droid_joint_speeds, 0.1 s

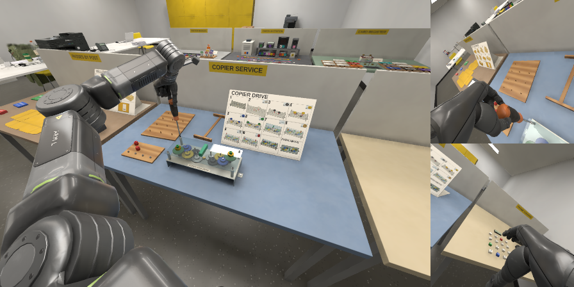R joints -31 63 46 131 58 -53 22, 405 -412 223, 42 2 -91, 91 5 42, 96, tips 15 -12 123, 21 106 124, 4 106 125, -13 107 122, -28 104 102. L joints 115 69 -100 77 59 -95 76, 483 600 290, -1 0 -100, -27 -96 0, 12, tips 15 -26 124, 16 -61 125, 7 -45 62, -11 -43 56, -22 -42 51. Torso joints 291. Base. Head 37 38. Camera 79 52 592, 60 47 -64, 60 -80 -2

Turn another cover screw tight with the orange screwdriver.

[0.00, 0.00, 0.01, 0.01, 0.00, -0.01, 0.00, 0.00, 0.000, 0.000, 0.000, 0.000, 0.000, 0.000, 0.000, 0.000, 0.000, 0.000, 0.000, 0.000, 0.000, 0.000, 0.000, 0.15, 0.44, 0.00, 0.02, 0.84, 1.08, -2.28, 1.00, 0.000, 0.000, 0.000, 0.000, 0.000, 0.000, 0.000, 0.000, 0.000, 0.000, 0.000, 0.000, 0.000, 0.000, 0.000, -0.001, 0.000, 0.000, 0.00, 0.00, 0.00]
